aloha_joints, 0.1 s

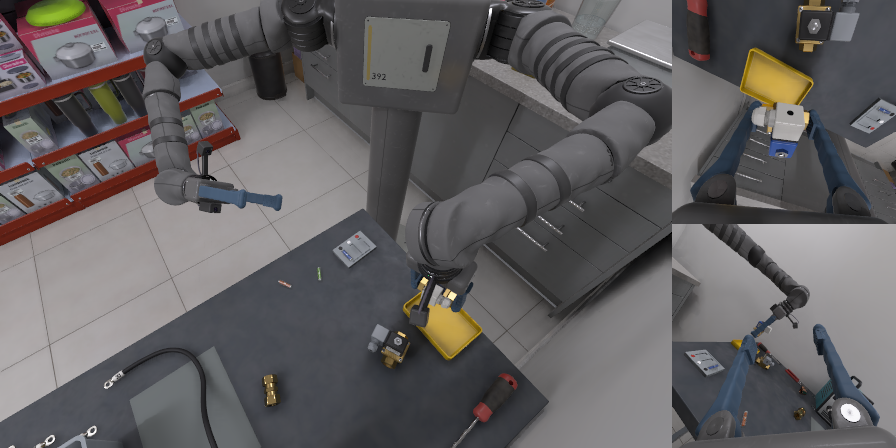R joints 64 73 -91 99 2 72 162, 495 -233 216, 22 94 25, 59 -33 74, 90. L joints 100 21 -105 76 -115 115 -10, 575 138 121, -15 16 -97, -43 -90 -8, 69. Camera 872 26 725, -56 -15 -81, -21 98 -4
[1.743, 0.359, -1.836, 1.320, -2.007, 2.013, -0.182, 0.55, 1.122, 1.282, -1.589, 1.726, 0.028, 1.257, 2.830, 0.73]

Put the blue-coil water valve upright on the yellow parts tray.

[1.692, 0.335, -1.894, 1.146, -1.955, 2.035, -0.398, 0.48, 1.122, 1.282, -1.589, 1.726, 0.027, 1.259, 2.829, 0.73]
